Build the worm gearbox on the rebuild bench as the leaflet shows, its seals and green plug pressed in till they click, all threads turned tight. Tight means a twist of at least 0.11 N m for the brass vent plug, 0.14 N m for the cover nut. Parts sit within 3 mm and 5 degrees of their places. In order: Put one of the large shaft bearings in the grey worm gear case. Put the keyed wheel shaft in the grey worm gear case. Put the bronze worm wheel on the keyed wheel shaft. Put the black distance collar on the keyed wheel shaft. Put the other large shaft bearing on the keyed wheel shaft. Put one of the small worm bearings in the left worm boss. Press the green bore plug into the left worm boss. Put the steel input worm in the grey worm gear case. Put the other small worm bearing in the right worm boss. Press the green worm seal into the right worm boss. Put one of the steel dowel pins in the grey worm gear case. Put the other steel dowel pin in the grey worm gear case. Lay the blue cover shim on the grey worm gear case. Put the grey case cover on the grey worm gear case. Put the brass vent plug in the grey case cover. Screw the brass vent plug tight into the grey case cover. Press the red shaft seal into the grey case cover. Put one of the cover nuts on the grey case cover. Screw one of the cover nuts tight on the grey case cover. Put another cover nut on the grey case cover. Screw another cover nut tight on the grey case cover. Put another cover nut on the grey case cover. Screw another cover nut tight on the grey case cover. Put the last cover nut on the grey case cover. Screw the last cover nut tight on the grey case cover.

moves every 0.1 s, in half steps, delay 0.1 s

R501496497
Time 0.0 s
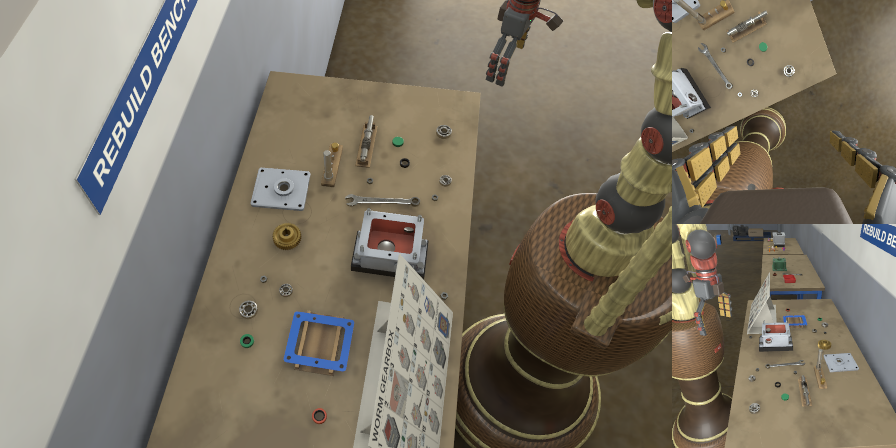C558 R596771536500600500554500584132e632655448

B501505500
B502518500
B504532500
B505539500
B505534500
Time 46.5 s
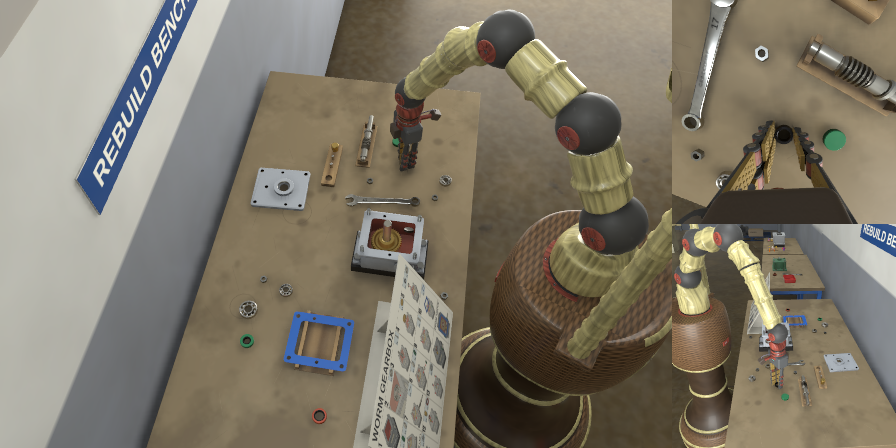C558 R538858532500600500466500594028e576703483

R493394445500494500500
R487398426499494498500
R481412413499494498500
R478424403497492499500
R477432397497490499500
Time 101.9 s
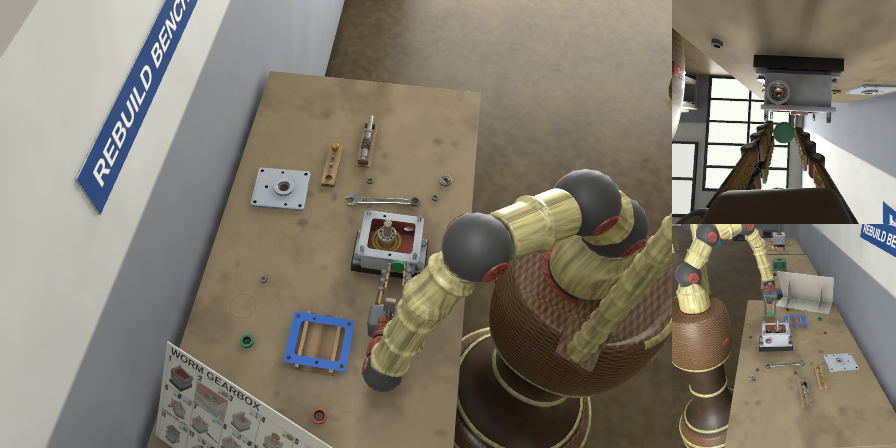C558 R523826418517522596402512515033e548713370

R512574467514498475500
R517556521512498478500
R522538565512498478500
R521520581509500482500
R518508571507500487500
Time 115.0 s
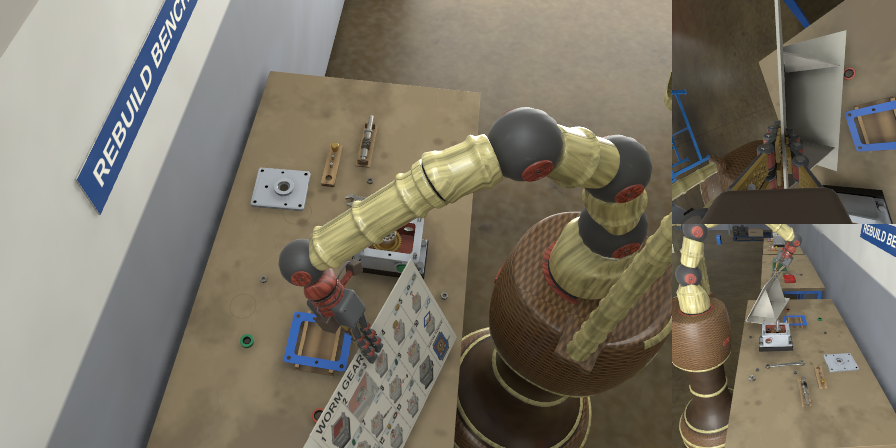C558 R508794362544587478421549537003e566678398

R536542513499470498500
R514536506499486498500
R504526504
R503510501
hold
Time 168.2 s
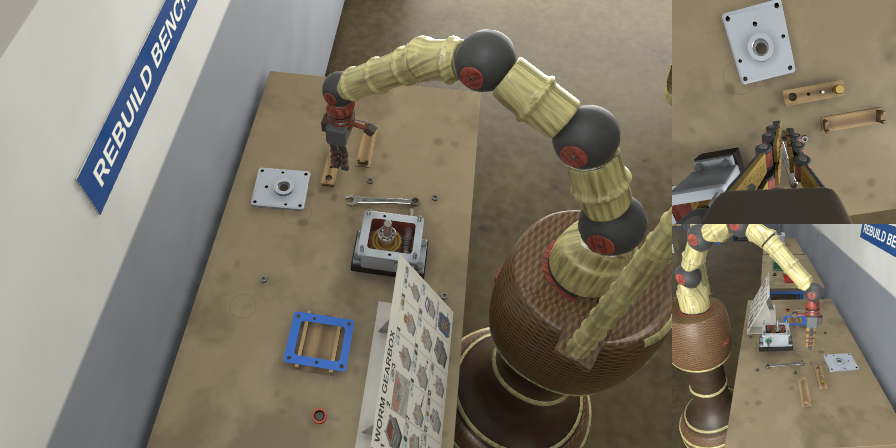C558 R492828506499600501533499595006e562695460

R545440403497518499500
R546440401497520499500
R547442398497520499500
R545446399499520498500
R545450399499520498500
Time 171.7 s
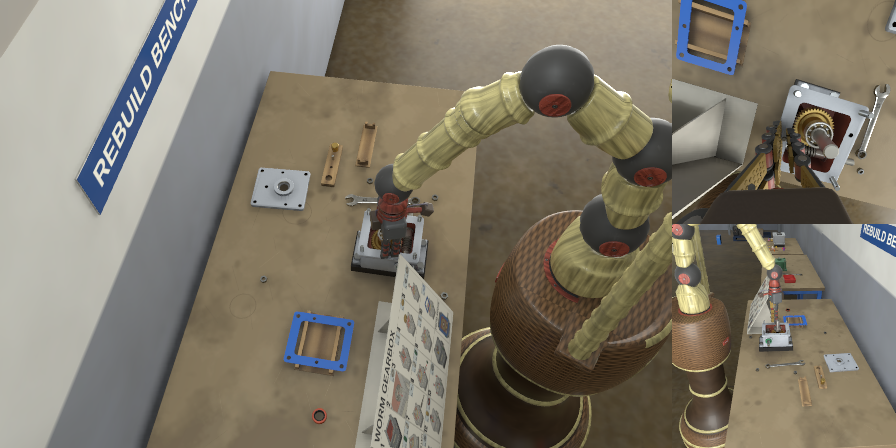C558 R520828439500600500493500600006e580673424

R503508501500582500500
R503510501500518500500
R504510498498448501500
R504510498498416501500
R504510498500422500500
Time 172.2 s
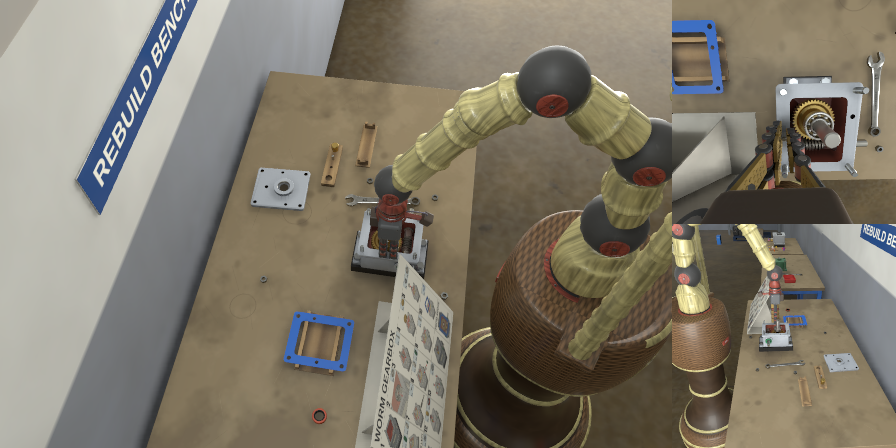C558 R520829439500600500507500600006e579674425

R504508498500484500500
R503508501500548500500
R503508501498550501500
hold
hold
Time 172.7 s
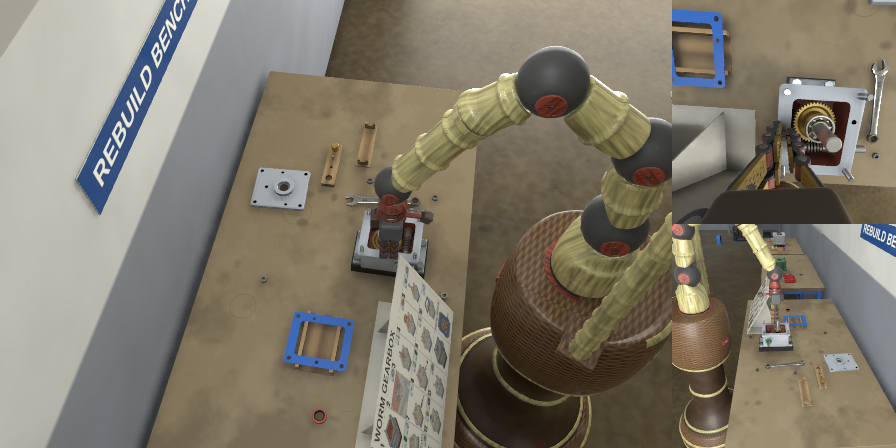C558 R520830439500600500508500600006e579674425

R502508499500502500510
hold
hold
hold
hold
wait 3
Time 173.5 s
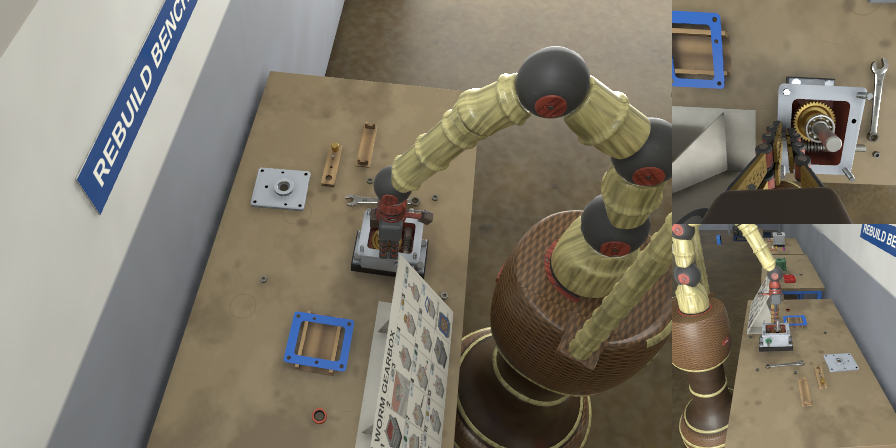C558 R520830439501600500508500600006e578674425

hold
hold
R503502501
hold
hold
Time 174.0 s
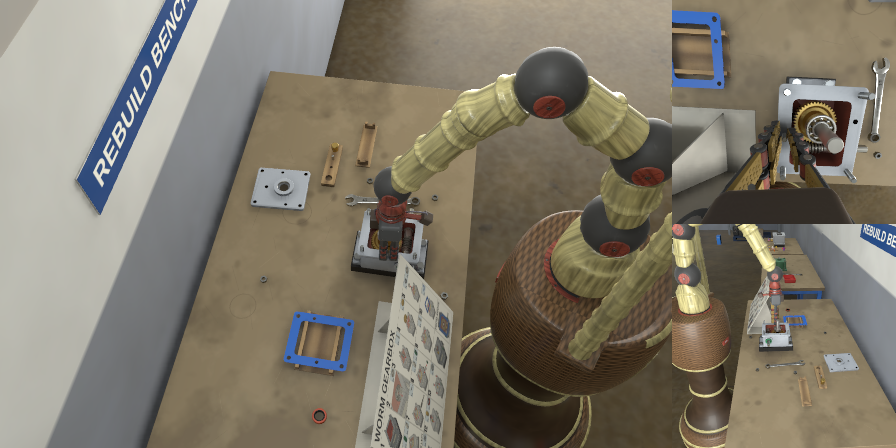C558 R520830439500600500509500600015e578674425

R503474501
R503444501
R500412509
R498398523500502500500
R486404552500504500500
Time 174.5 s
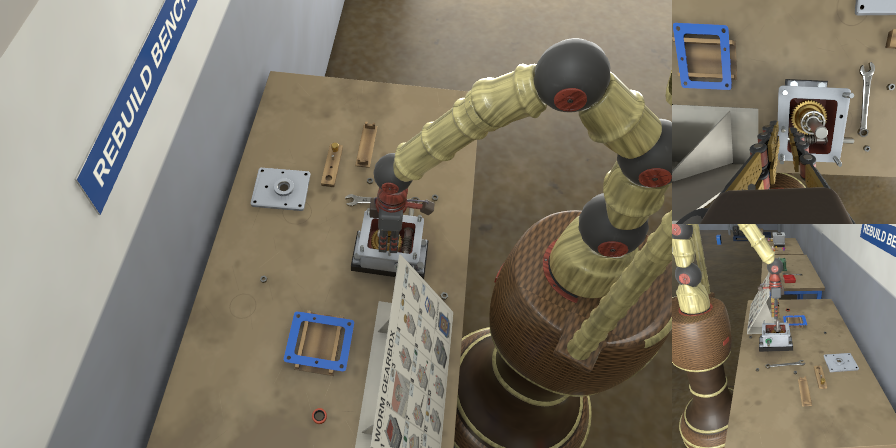C558 R519817440500600500509500600016e585669424

R471424580
R460456603
R458486616500504500500
R457510618502504499500
R458522617
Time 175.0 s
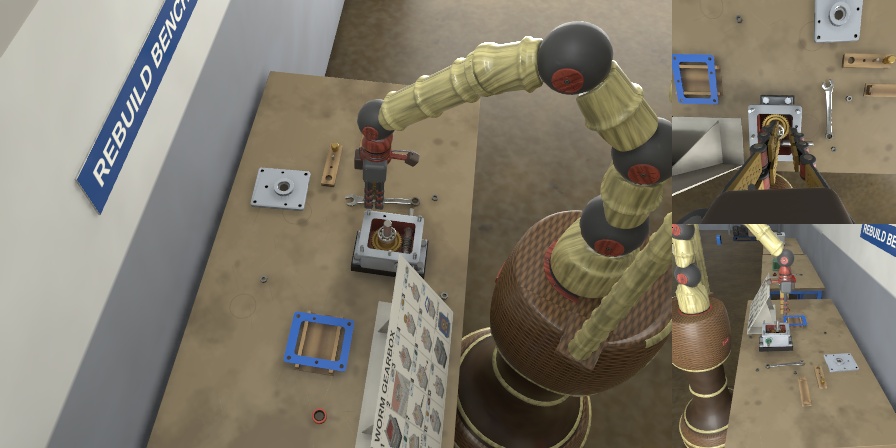C558 R510805464500600499512501599016e587667431

R461532614503502501500
R463538613501504502500
R463544613503504501500
R460546612503504501500
R459550610
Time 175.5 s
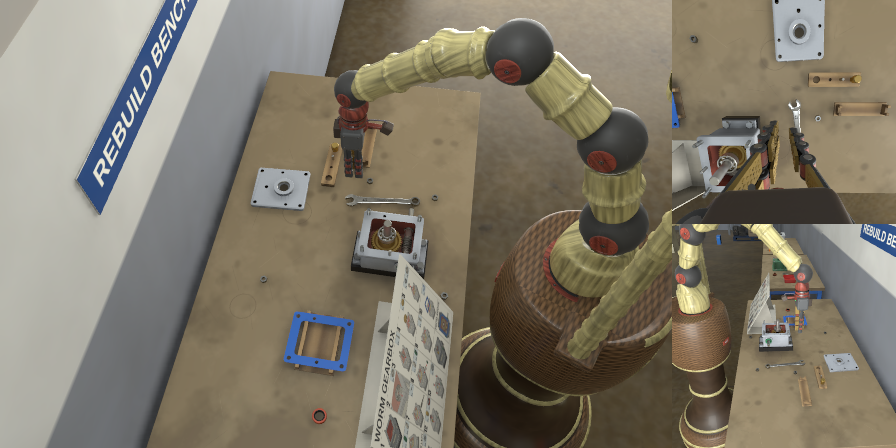C558 R499815495501600499514501599016e572680448

R461552609503504501500
R463554608
R464558606
R466564602502504504500
R468570592
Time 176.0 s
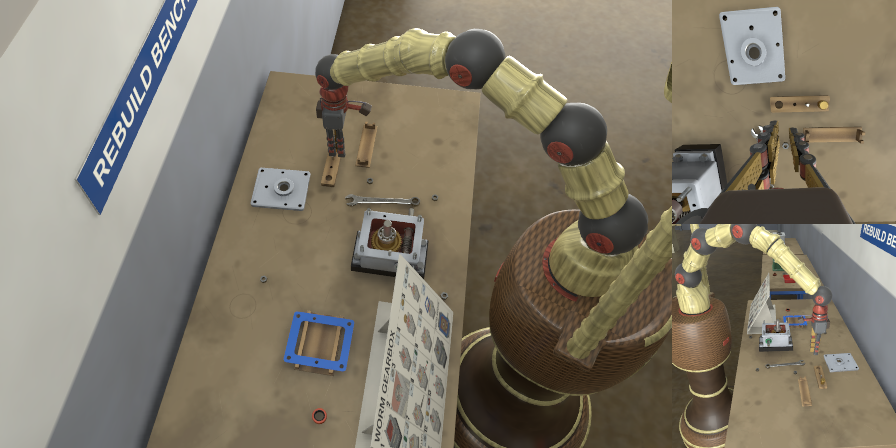C558 R488831523501600499516501599016e559701467

R479566569
R487558540
R496532518
hold
hold
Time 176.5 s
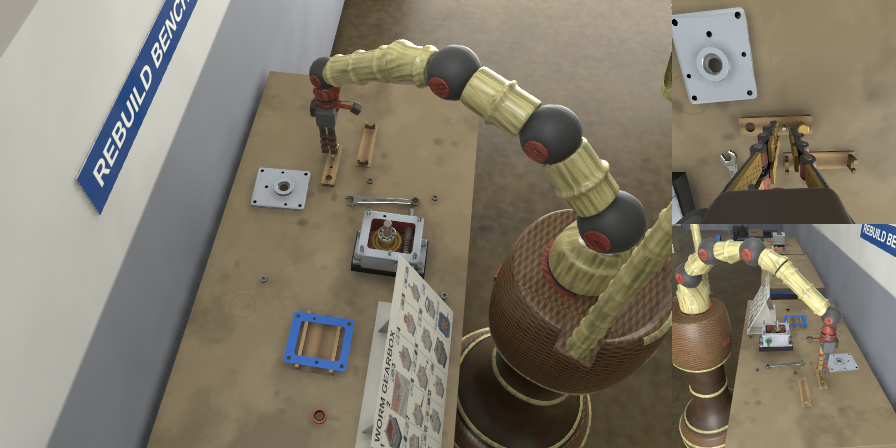C558 R483845537500600499517501598016e553720478

hold
hold
hold
R500500500
hold
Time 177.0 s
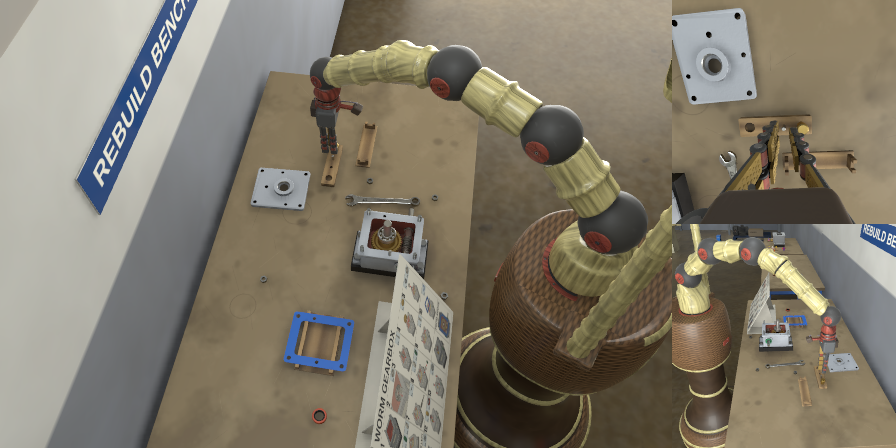C558 R483845537500600500517500598016e553720478

hold
hold
R502516499
R502534499
R502538499502502499500
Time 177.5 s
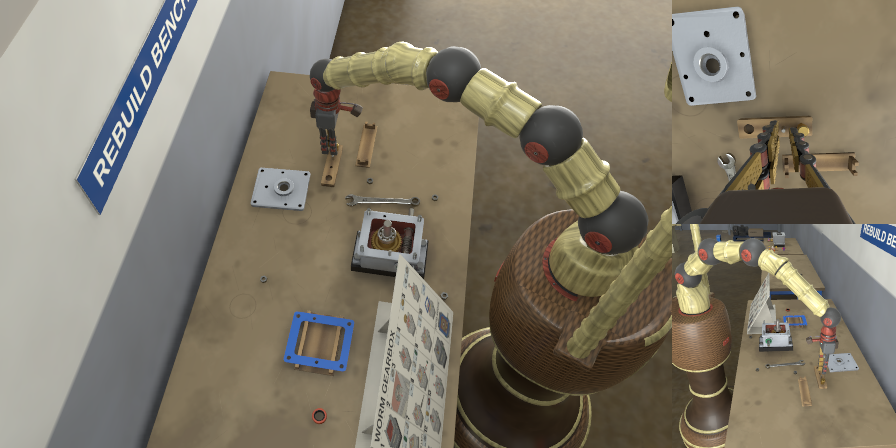C558 R483848536500600500517500598016e553721478

R500526500
R503520496501500502500
R504516498
R504510498
hold
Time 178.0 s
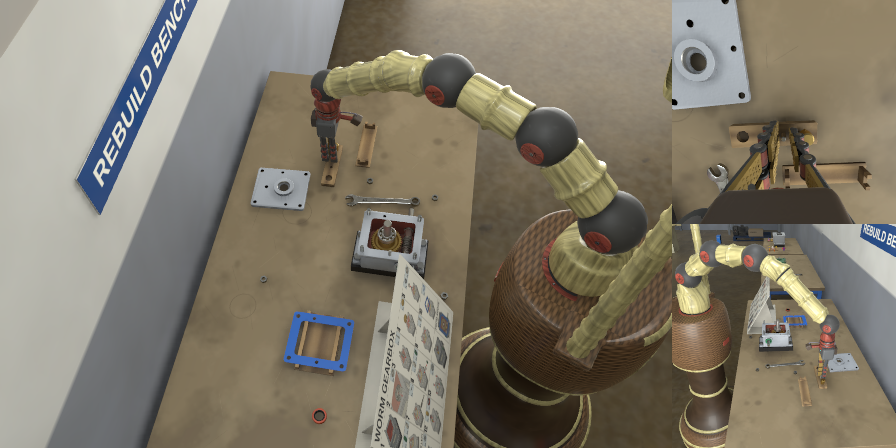C558 R483855537500600500518500598016e551726479

hold
R502496499500500500484
hold
hold
hold
hold
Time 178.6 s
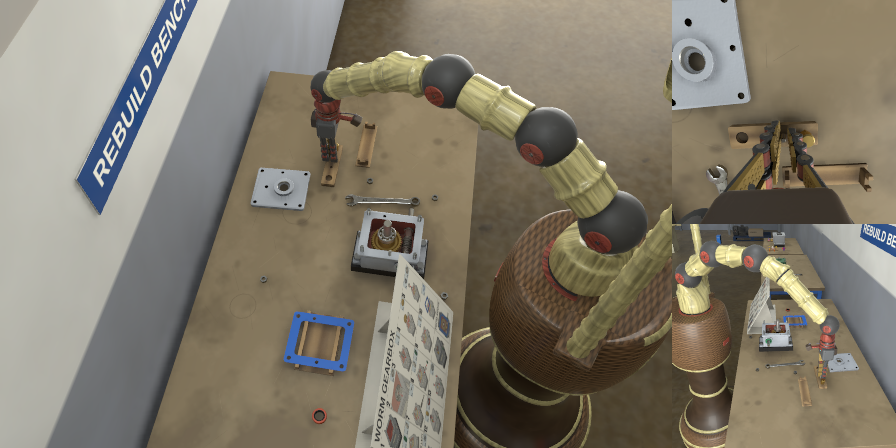C558 R483856536500600500518500598008e551727479

hold
hold
hold
hold
hold
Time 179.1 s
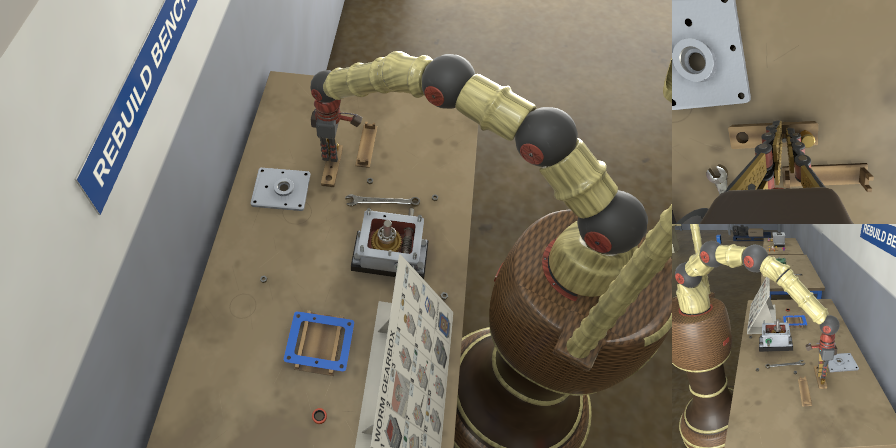C558 R483856536500600500518500598007e551727479

hold
hold
R504494500
R504492500
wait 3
R504468498500502500500
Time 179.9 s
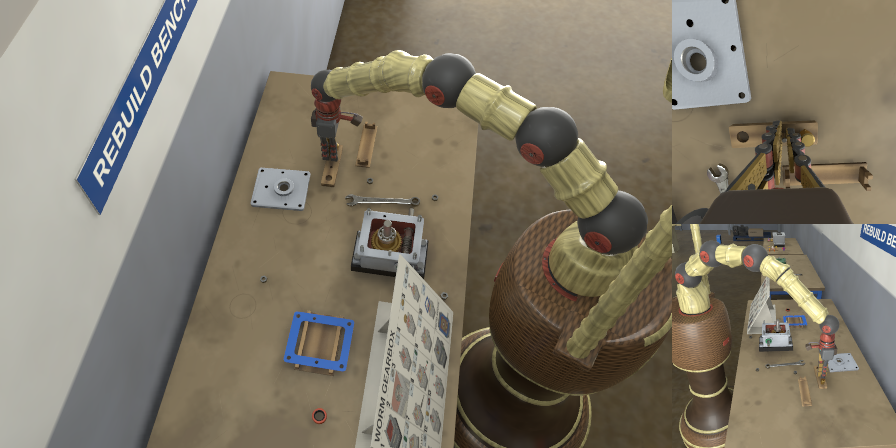C558 R483855536500600500518500598007e551726479

R507438492500504500500
R520416465500510500500
R536416437500516500500
R545422417499522498500
R548432404499524498500
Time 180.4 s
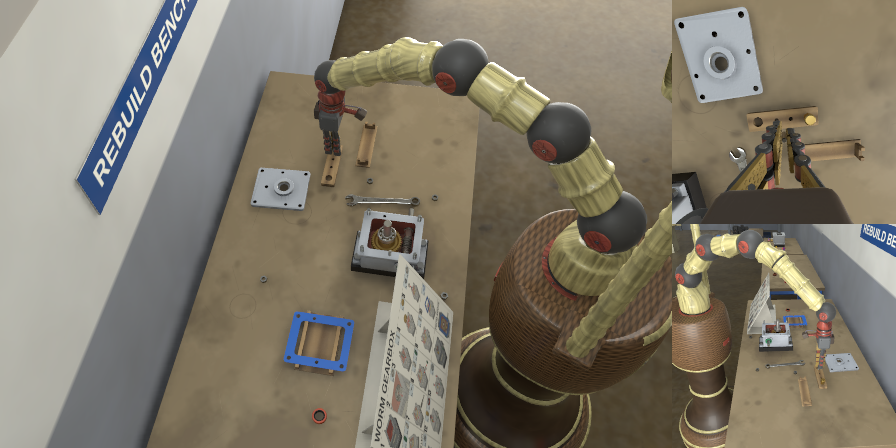C558 R487840530499600501525499597007e556711473

R551444398499526498500
R553450397497528499500
R555454396496528497500
R557456395496528497500
R558460392497528499500
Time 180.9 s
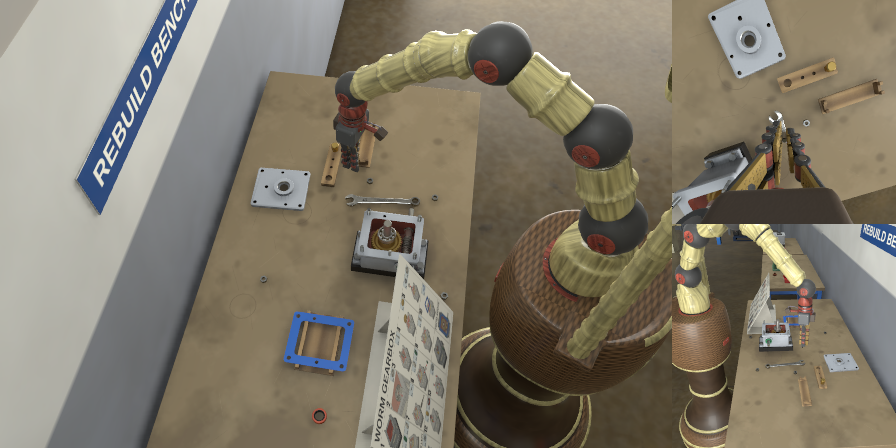C558 R500825503499600502548499588007e568687456

R557464391497528499500
R558476392497524499500
R553490401497522499500
R540514428496516497500
R523528457496510497500
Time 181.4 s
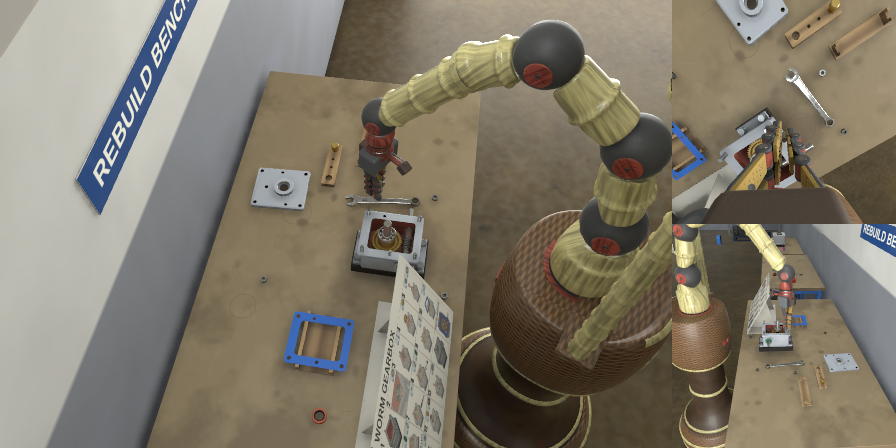C558 R515818474499600502568500574007e581673438

R512524483497506499500
R504508496
hold
hold
hold
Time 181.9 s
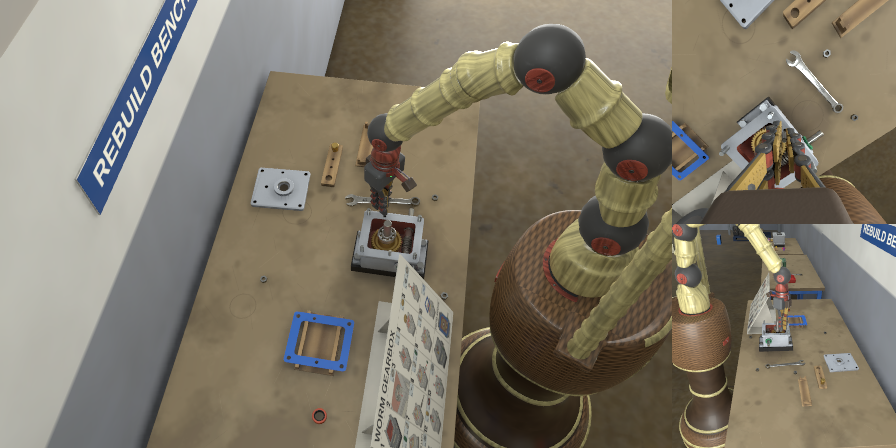C558 R517823469500600500571500570007e581674437

hold
R504508503
R505518502500496500500
R506518499500472500500
R504508498501444502500
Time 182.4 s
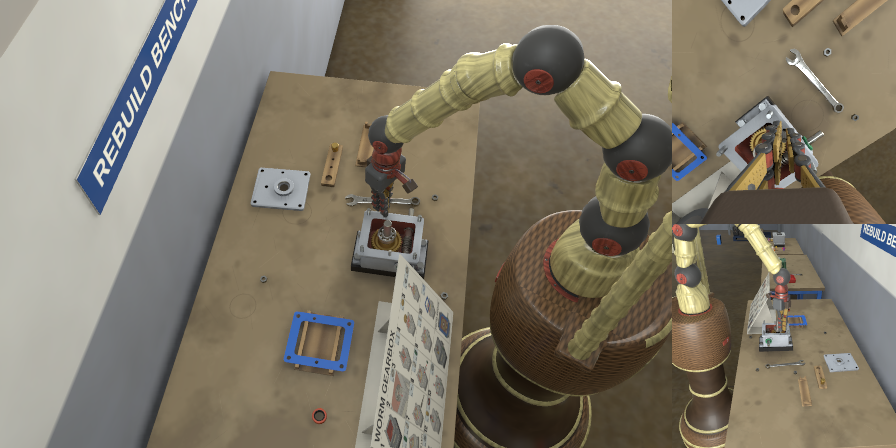C558 R518825468500600500570500571007e579675438

R503502496500432500500
R503500496500432500500
R501500497500432500500
R501500497500432500500
R502500499500430500500
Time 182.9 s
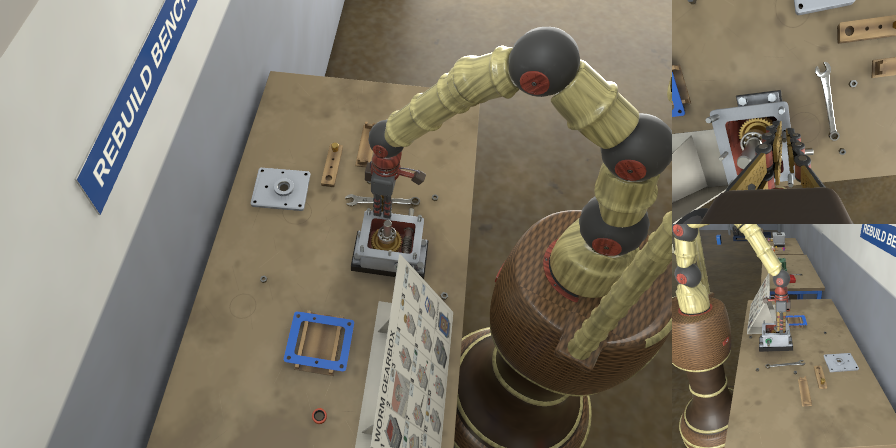C558 R518827468500600500519500598007e579676438

R504502498500436500500
R504502498500460500500
hold
R504498500500498500500
hold
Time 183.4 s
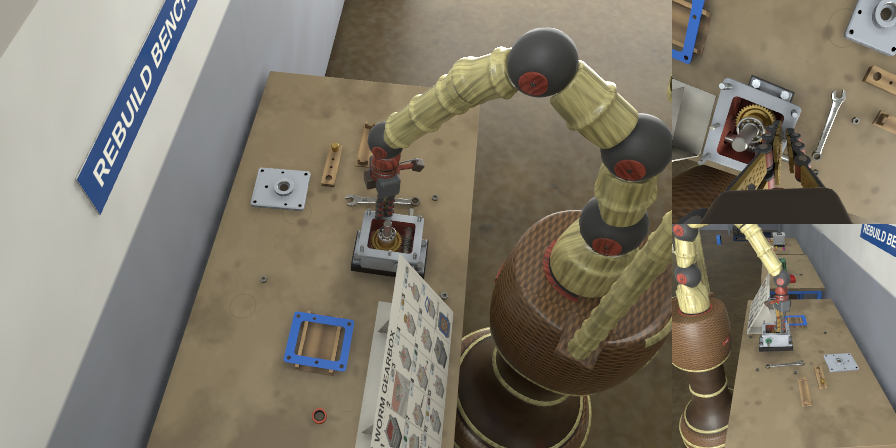C558 R517827467500600500475500597007e578676438

R504500500500508500500
R504502503500540500500
R504504503500574500500
R504504504498590501500
R504506503498580501500
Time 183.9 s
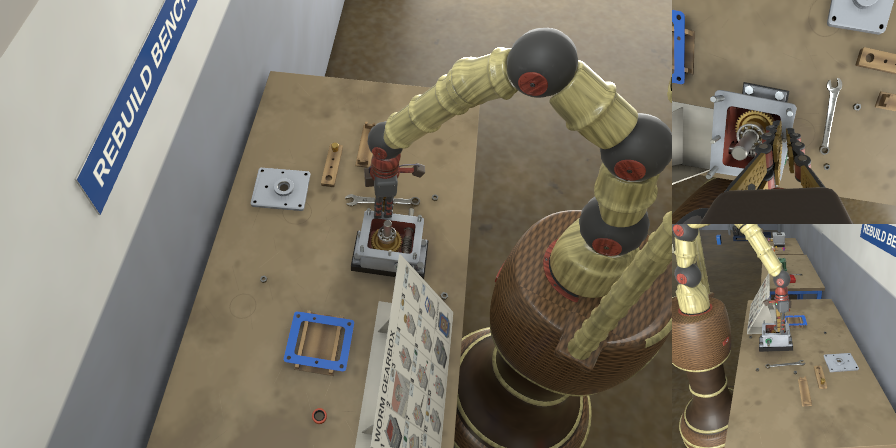C558 R517827468500600501503499600007e578676438

R504508500500518500500
R503510496500448500500
R502510495500414500500
R504510496500420500500
R504508498500484500500
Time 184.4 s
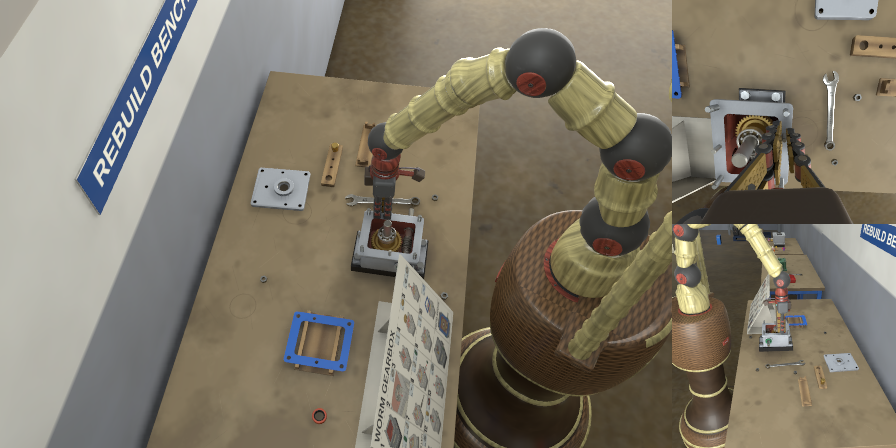C558 R517828467500600501499499600006e577677438

R504508503498548501500
R504506503498548501500
R503506501500520500500
hold
hold
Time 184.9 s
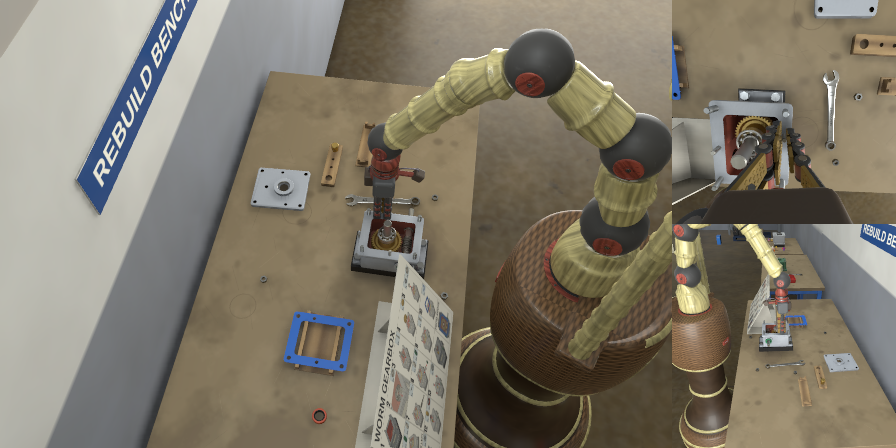C558 R517829468500600501509499600006e577677438

R504504500498500501510
hold
hold
hold
R502500499501502502500
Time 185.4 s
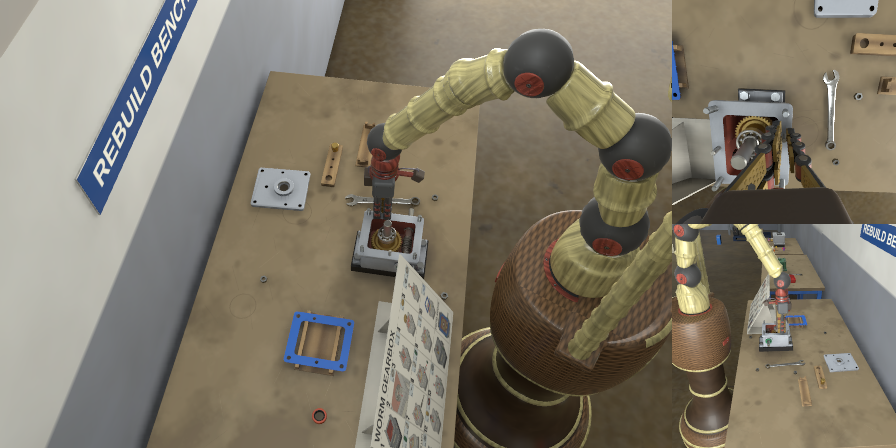C558 R517829468500600500509500600009e577678439

R503496501
hold
hold
hold
hold
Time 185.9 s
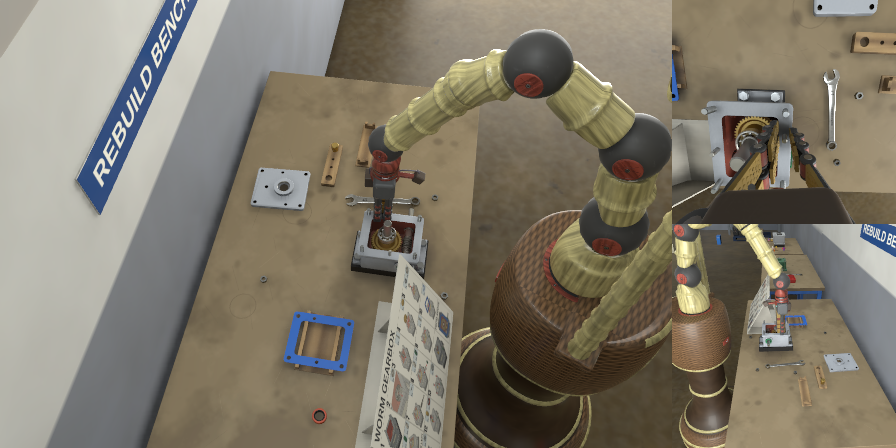C558 R517830468500600501510499600017e577678439

hold
R502468499
R502436499500500500519
R498406492
R494396479500502500500
R477406458
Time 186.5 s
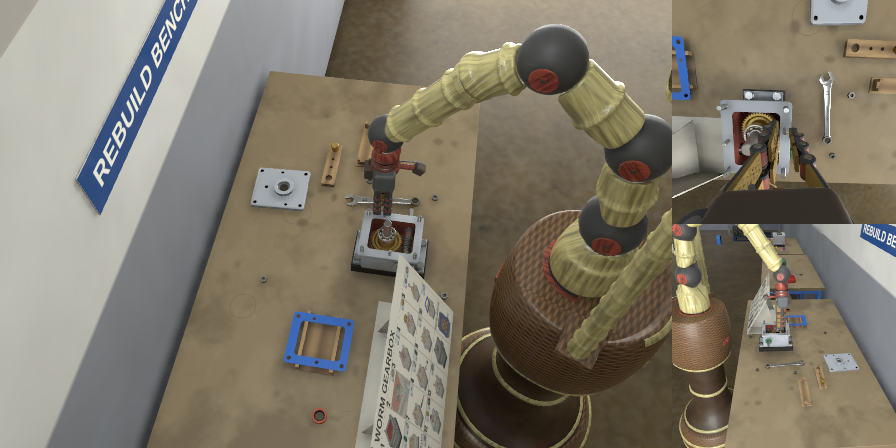C558 R517819467500600501510499600017e583672435

R460434435499502498500
R446474415499504498500
R438510404
R439538401498502501500
R441552402498504501500
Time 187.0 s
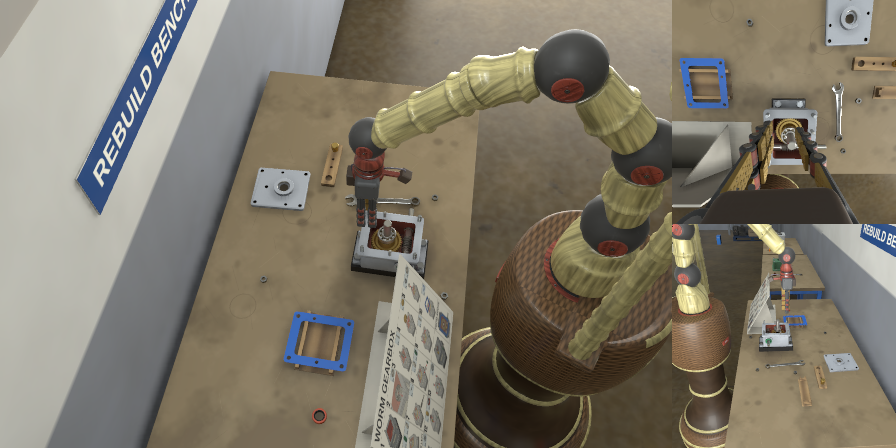C558 R505806448500600501512498599036e583668426

R446560406
R447564408496504502500
R448568410
R448572414499502503500
R450580418499502503500
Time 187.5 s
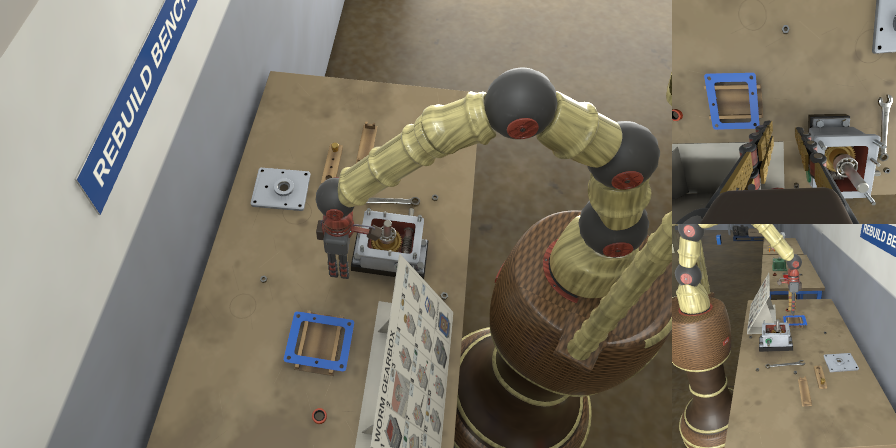C558 R489823423501600501516499599036e565680417

R456584426499504503500
R471578447
R485562470
R496534488
hold
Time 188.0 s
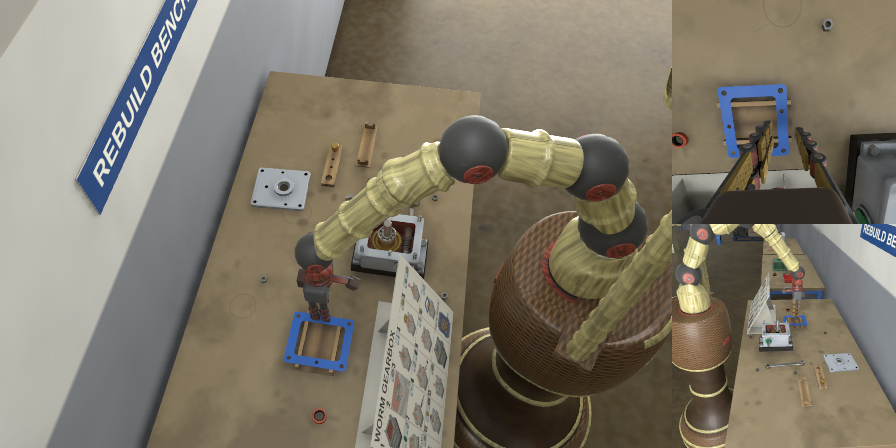C558 R478843407501600501518498598036e550695409

R504498500498500501500
hold
hold
hold
hold
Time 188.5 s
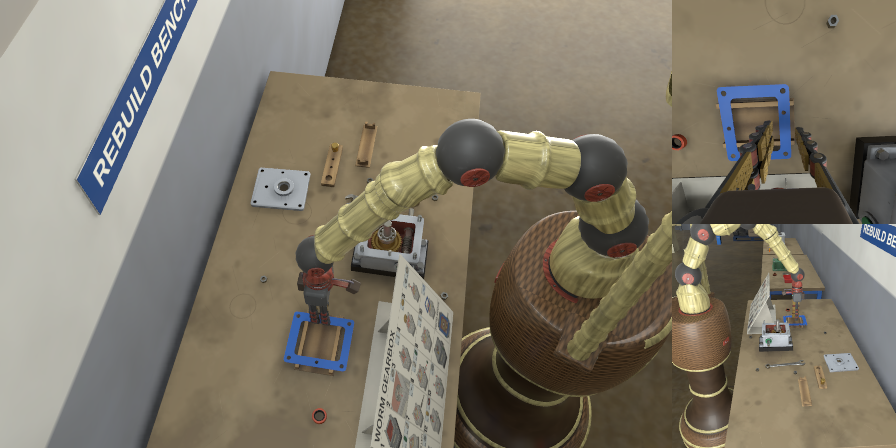C558 R478845406500600501518499598036e549696409

R502516504500500500497
R502536504
R501542502
R498534501499502503500
R503524501
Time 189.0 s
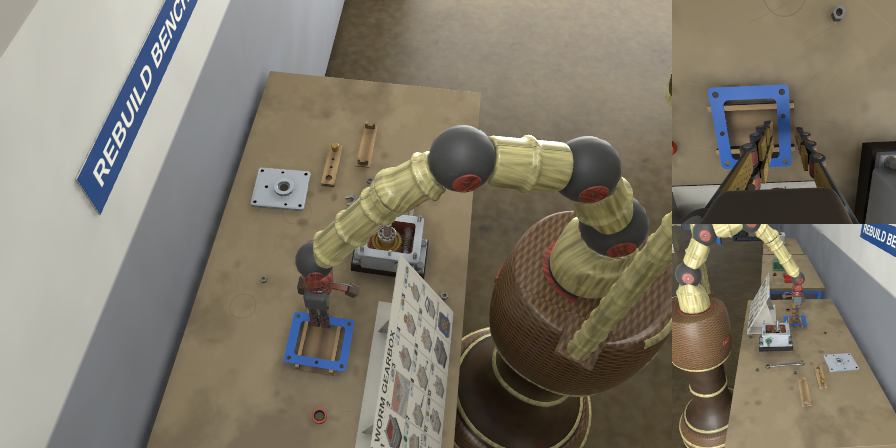C558 R478852407501600501518499598033e545701409

R505518502
hold
R503500501
hold
R503496501500500500468
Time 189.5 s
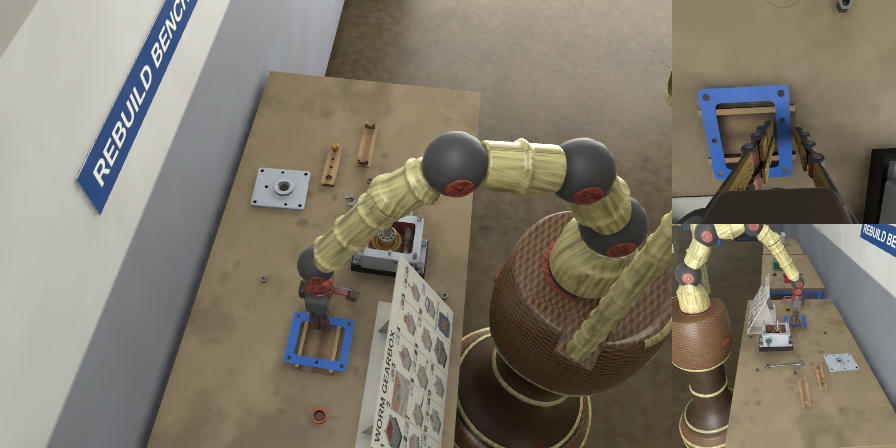C558 R478857407500600500519500598033e544704409

hold
hold
hold
hold
hold
hold
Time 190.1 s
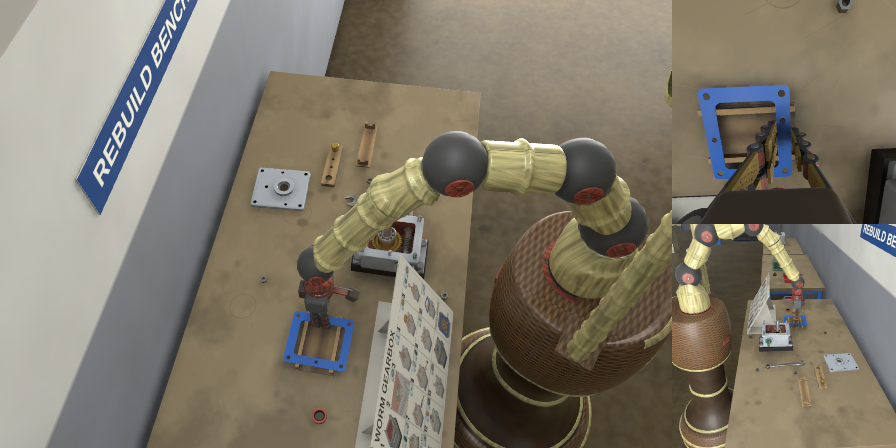C558 R478857407500600500519500598022e544704409

hold
hold
hold
hold
hold
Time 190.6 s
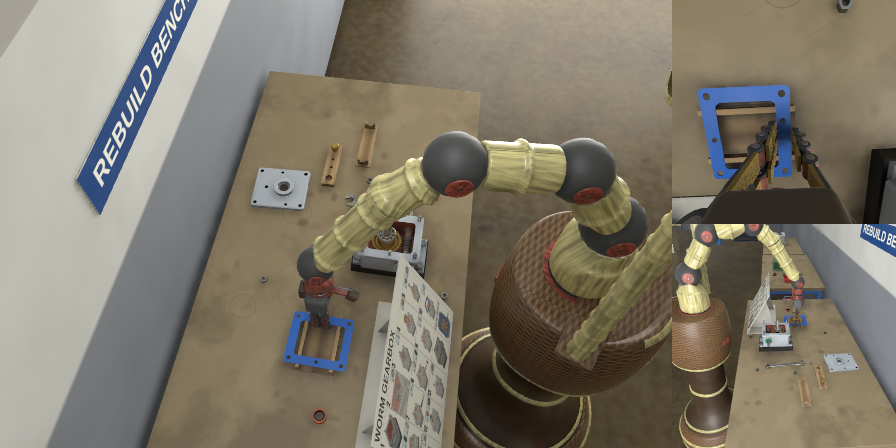C558 R478857407500600500519500598021e544704409

R503474501
R502448504
R499424521
R496414540
R486410561
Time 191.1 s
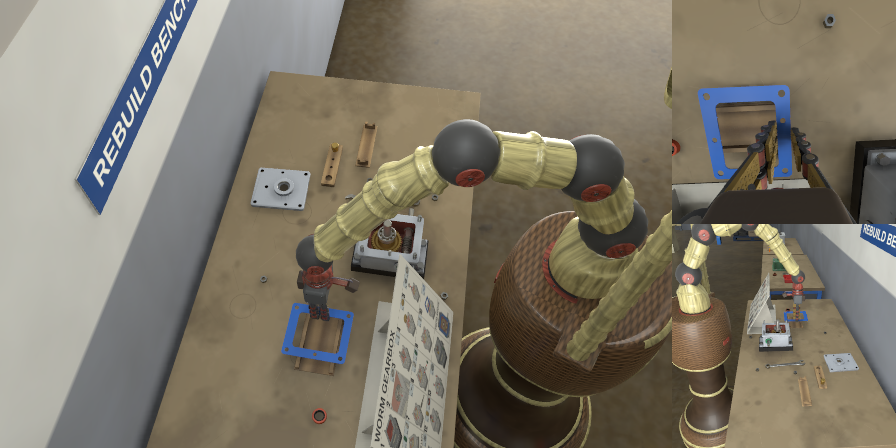C558 R477845410499600500518500598021e548698410

R485418577
R485426586
R489432589
R507432589
R529432584
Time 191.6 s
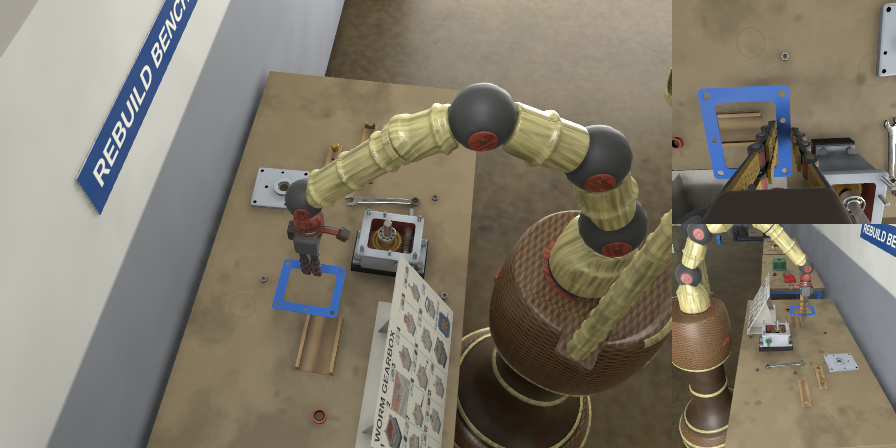C558 R473825431500600500519500598021e554688421

R552434577
R566438569
R578444561
R586450555
R594454549
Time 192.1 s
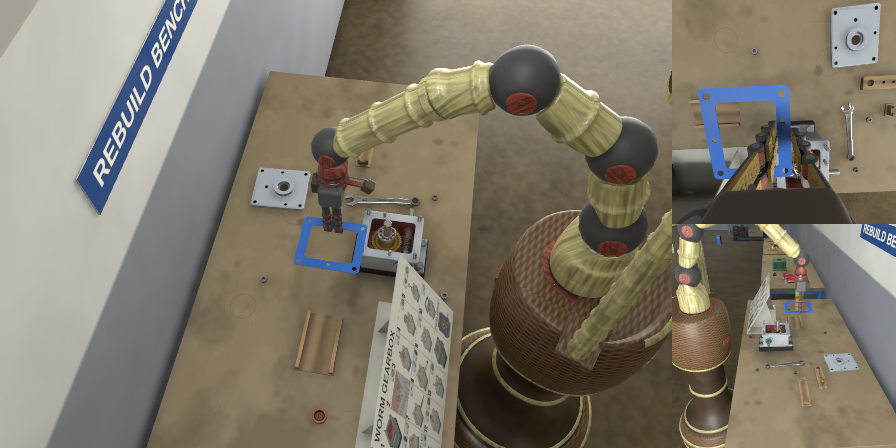C558 R489809451499600500518500598021e570676428

R599460544
R602470543
R602484543
R592512541
R578540535
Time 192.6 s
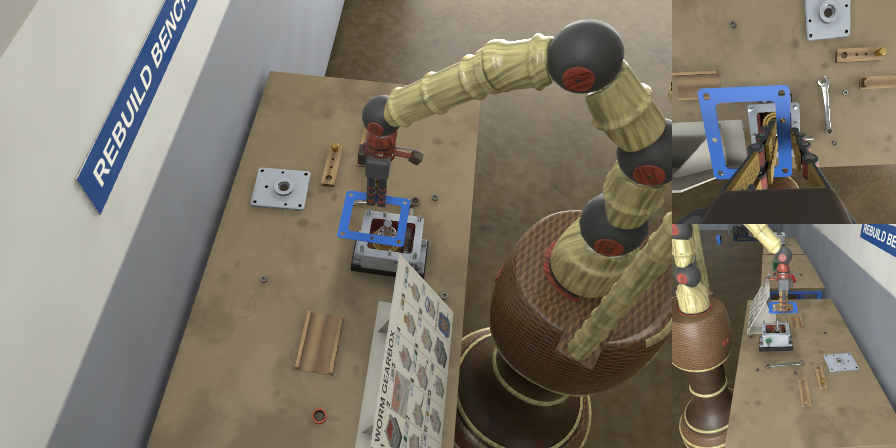C558 R515801463499600500519500598021e590666429

R551560521
R523562511
R511540504
hold
hold
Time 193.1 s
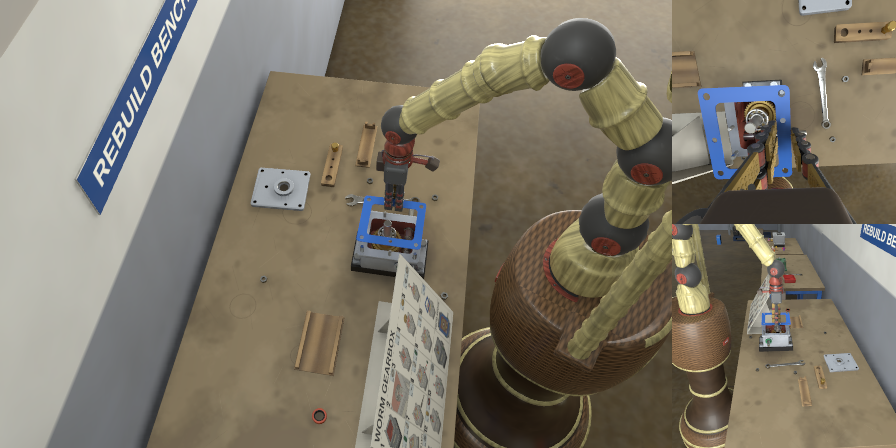C558 R524815467500600500518500598021e589669433

hold
hold
hold
R499500503
hold
